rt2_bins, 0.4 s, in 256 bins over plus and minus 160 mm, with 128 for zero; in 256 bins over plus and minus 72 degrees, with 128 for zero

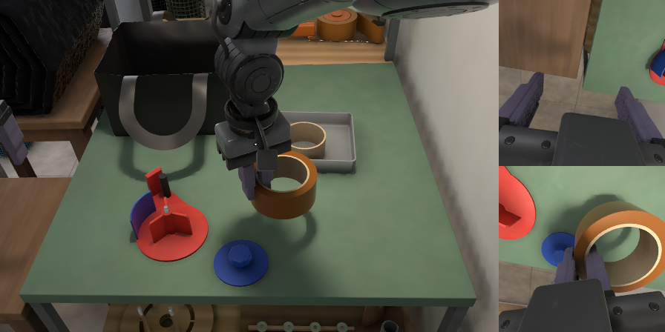R 396 -424 891, 1 0 -100, 42 -91 0, 16. L 392 -28 970, 0 0 -100, 0 -100 0, 94. Camera -97 -463 1397, 73 7 -68, 4 -100 -6

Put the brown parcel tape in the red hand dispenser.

0 109 192 127 128 128 198 254 128 128 128 128 128 128 0
